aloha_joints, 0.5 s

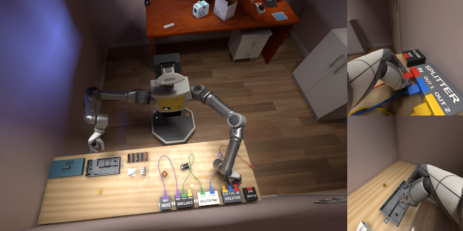R joints 138 126 -113 121 -114 85 -77, 472 -540 244, 55 15 -82, 25 -97 0, 12, tips 15 31 134, 16 71 136, 7 47 80, -11 44 71. L joints 101 53 -120 74 -117 66 -26, 790 403 29, 57 6 -82, -2 -100 -8, 7, tips 16 -36 134, 16 -69 136, 7 -48 69, -11 -46 61. Torso joints 453. Base. Camera 816 -18 1335, -45 2 -89, 10 99 -3
[1.767, 0.928, -2.100, 1.295, -2.041, 1.153, -0.447, 0.06, 0.016, -0.036, 0.134, 0.016, -0.069, 0.136, 0.007, -0.048, 0.069, -0.011, -0.046, 0.061, 2.417, 2.205, -1.965, 2.108, -1.984, 1.476, -1.343, 0.12, 0.015, 0.031, 0.134, 0.016, 0.071, 0.136, 0.007, 0.047, 0.080, -0.011, 0.044, 0.071, 0.453, 0.000, 0.000, 0.000]

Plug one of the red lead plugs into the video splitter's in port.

[1.768, 0.931, -2.101, 1.300, -2.040, 1.154, -0.447, 0.08, 0.016, -0.035, 0.133, 0.016, -0.070, 0.136, 0.007, -0.048, 0.070, -0.011, -0.045, 0.063, 2.417, 2.205, -1.965, 2.108, -1.984, 1.476, -1.343, 0.11, 0.015, 0.031, 0.134, 0.016, 0.071, 0.136, 0.007, 0.047, 0.080, -0.011, 0.044, 0.071, 0.453, 0.000, 0.000, 0.000]
